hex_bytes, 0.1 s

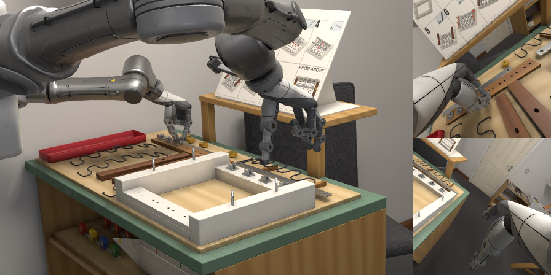R 129 356 1187, 0 100 0, 81 0 58, 104, tips 9 -10 133, 26 112 135, 7 113 135, -11 43 72. L -102 516 1915, 3 100 3, -81 4 -58, 2, tips 17 -38 134, 17 -64 135, 7 -48 69, -11 -45 61. Base. Camera 592, -1 26 96, 100 5 0

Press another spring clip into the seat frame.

8008008008008008000008008008008008008008008008008008008008CA8D77B2800800800FFF800800800800800800800800800800800800800800800
